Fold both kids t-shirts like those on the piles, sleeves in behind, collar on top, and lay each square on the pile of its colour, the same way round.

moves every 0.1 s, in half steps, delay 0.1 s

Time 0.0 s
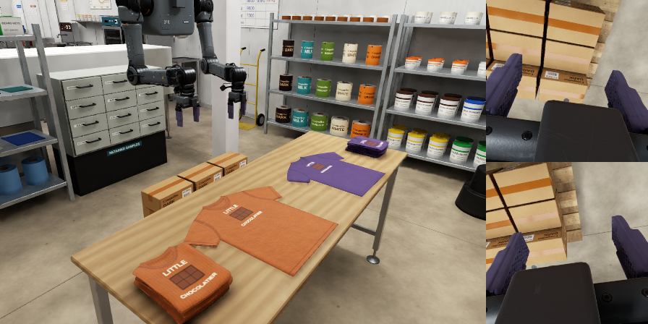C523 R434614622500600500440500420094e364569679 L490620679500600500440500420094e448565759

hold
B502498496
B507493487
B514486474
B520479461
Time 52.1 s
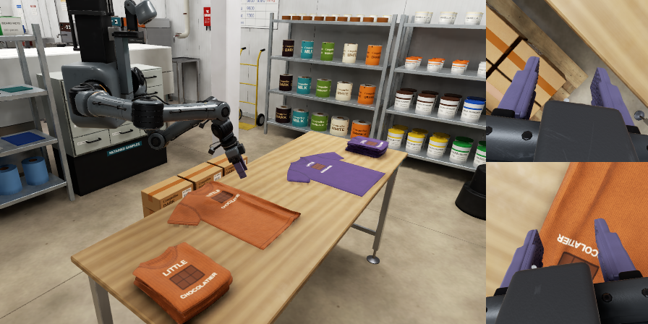C523 R500650564542591498495500400059e419574515 L480650657542591498495500400059e386652669

hold
hold
hold
hold
Re499520499 Le500500500
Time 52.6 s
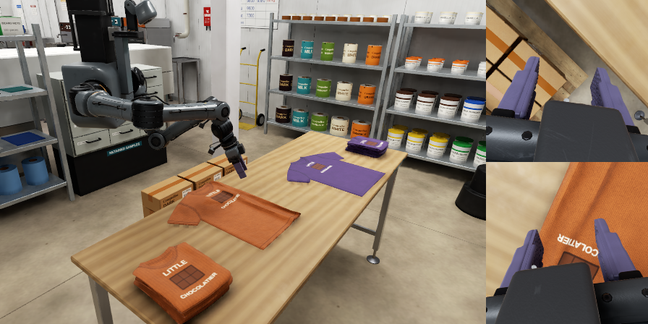C523 R500650564542591498495500400059e419574515 L480650657542591498495500400059e386652669

Re497542497
Re496546496
Re496542499
Re497542503
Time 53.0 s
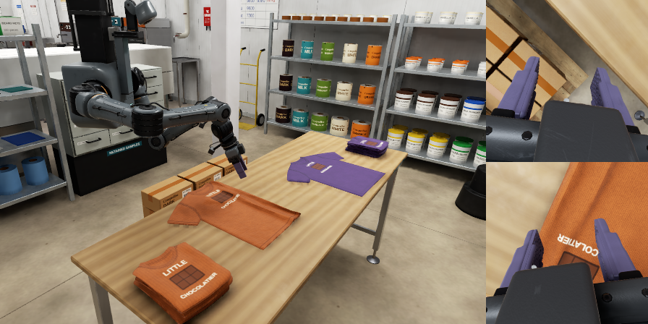C523 R500650564542591498495500400059e418581514 L480650657542591498495500400059e386652669

Re497544506
Re496546507
Re496544510
Re497536511
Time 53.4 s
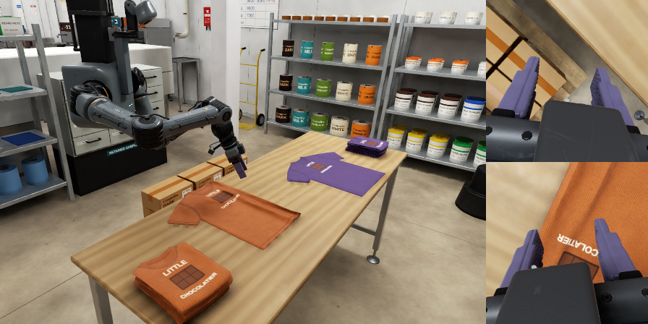C523 R500650564542591498495500400059e418590516 L480650657542591498495500400059e386652669

hold
hold
hold
R501498501
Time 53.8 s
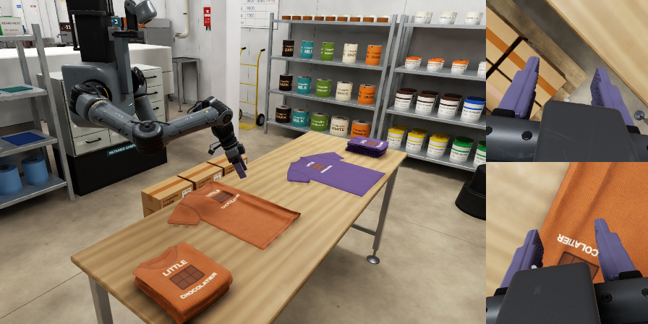C523 R500650564542591498495500400059e417595517 L480650657542591498495500400059e386652669

R511494505501498496500
R529488514504496490500e500512506
R548478519508496483500e499520507
R567466520510498476500e497526509
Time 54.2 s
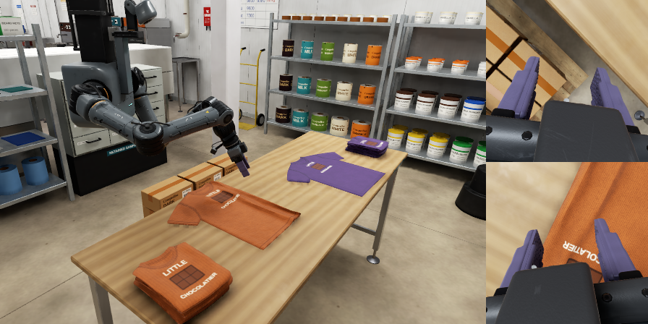C523 R503648565546589500497502400059e417596518 L480650657542591498495500400059e386652669

R582454513509500470500e497530514
R593446496508504466500e495536514
R594444472505510466500e492542514
R588452441502520469500e489546514
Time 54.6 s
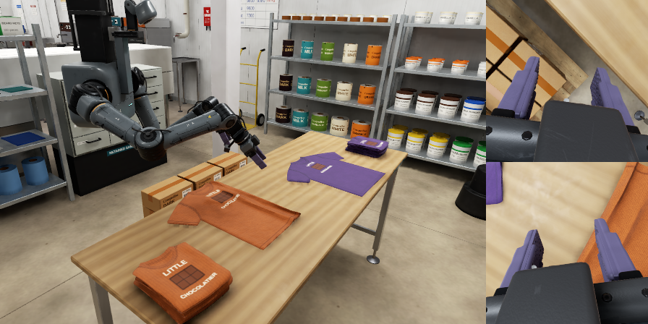C523 R523637566566575505497509400059e417602521 L480650657542591498495500400059e386652669

R575466408500528475500e485550516
R557488377497534483500e482550516
R530516359494538494500e480550514
R503542350494540506500e479548516
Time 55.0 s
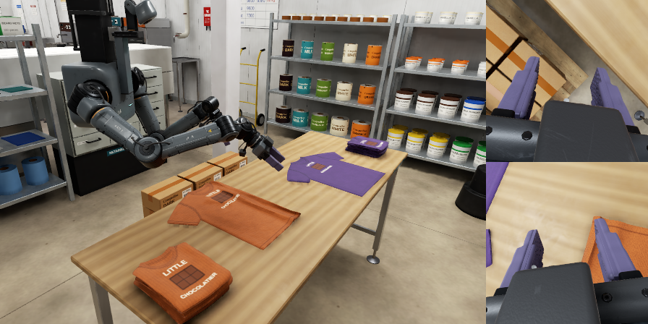C523 R538632544576565489477510403059e415612525 L480650657542591498495500400059e386652669

R479566355497540514500e479546516
R460582366500536520500e478542515
R447588388503530523500e479536513
R443582412505524524500e482528510
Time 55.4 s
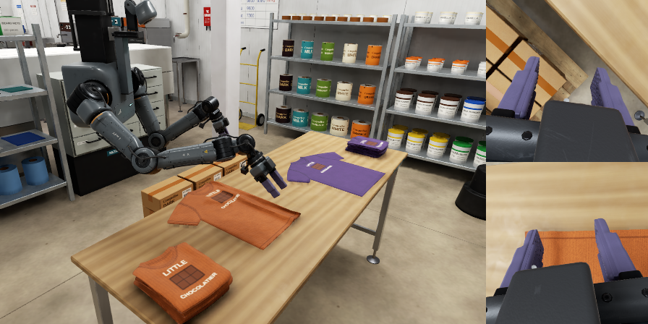C523 R532647514561573469451505413059e410622529 L480650657542591498495500400059e386652669

R448570436505518521500e486522506
R461550460503514514500e490516504
R478526479502508507500e494508503
R493508493500502503500
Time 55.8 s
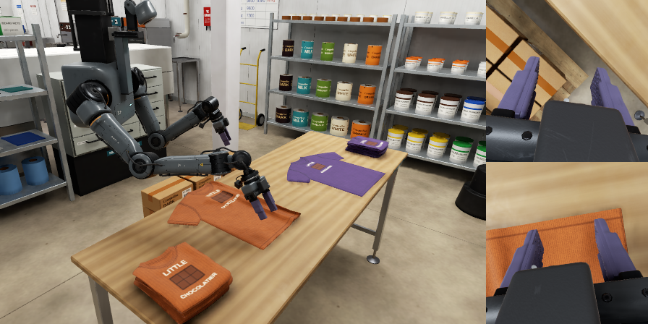C523 R522661502546582466440500420059e407627531 L480650657542591498495500400059e386652669

hold
R500500500
hold
L497502494500502500500
R501502499 L488506472500508500500
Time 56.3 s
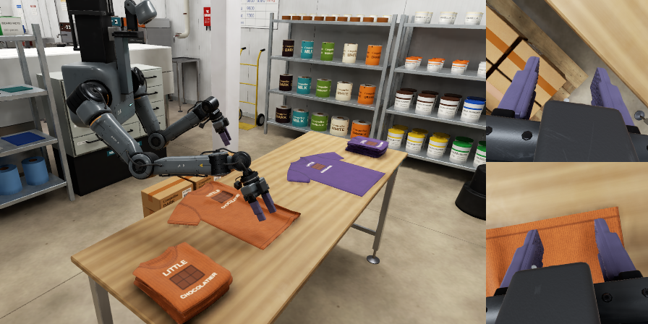C523 R521661501546582465440500420059e407627531 L480650657542591498495500400059e386652669

R501506499 L481508448499512499500
R501506499 L476510435499514499500
R501506499499500499500 L472512431500514497500
R504506499 L470512424500514497500
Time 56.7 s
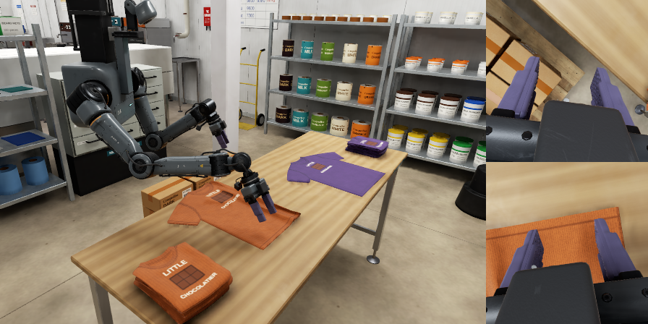C523 R522662501546582465440500420059e407627531 L476651648543590494487499401059e382653667

R503508497 L468514418499514499500
R504506499499500499500 L466514411499514499500
R503508497 L465514407499514499500
R503508497 L465514407499514499500
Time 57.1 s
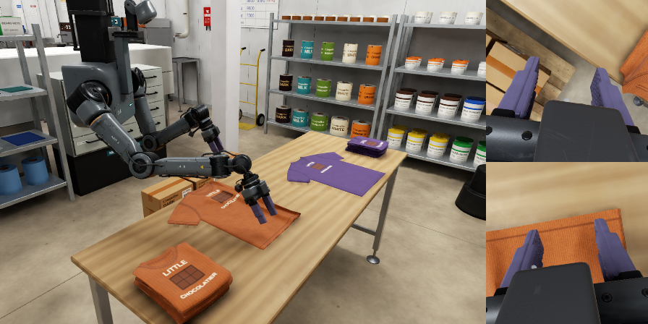C523 R522664501547581464440500420059e407627531 L469654629544589489477500403059e379654668

R504508499 L463516406499514499500
R504508499500500497500 L463516406499514499500
R503510497 L463516406499514499500
R503510497 L465516407499514499500
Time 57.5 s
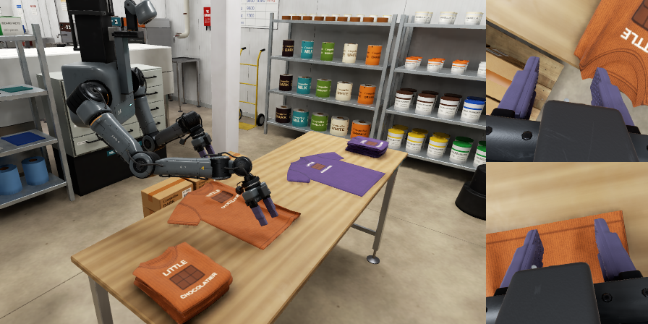C523 R523666500547580464440500420059e407627531 L460658608543589484466500406059e380654668

R504508499499500499500 L465516410499516499500
R504508499 L467516413499516499500
R503512497 L468518418499514499500
R503510497 L471518427499514499500
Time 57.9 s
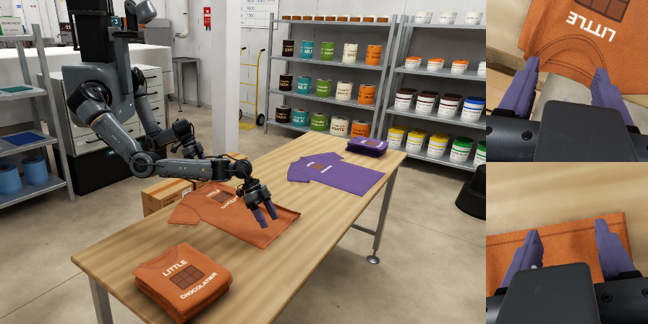C523 R524668500548580464440500420059e408626531 L452662588543588479456500410059e384652665

R503510497499500499500 L475518434499514499500
R503512497 L478516442499514499500
R501512499 L484512462499510499500
L493506485
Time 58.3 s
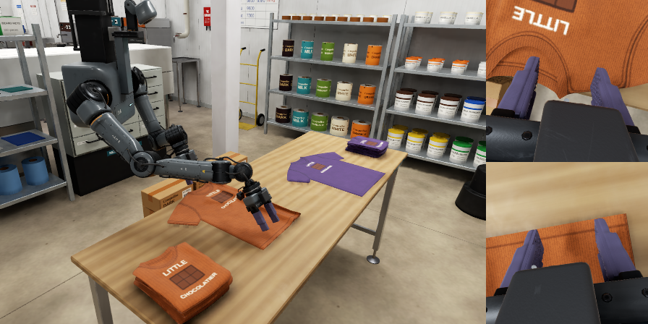C523 R525670499548579463439500420059e408626531 L446666573541587474447500415059e388650662

L499502499499502501500
R500500500
hold
hold
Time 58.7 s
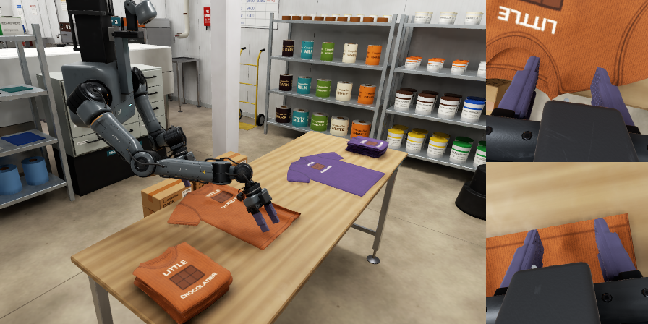C523 R525671499548579463439500420059e408626531 L445666571540587473445500417059e388649661

hold
R501500499 L503498500
hold
hold
hold
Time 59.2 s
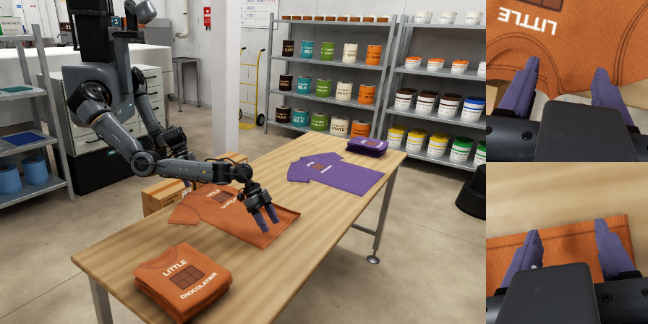C523 R525671499548579463439500420059e409626531 L446666571540587473445499417059e388649661

R500502500 L500504500
R500506500 L500506500
R500506500 L500506500
R500506500500500500494 L500506500500500500494
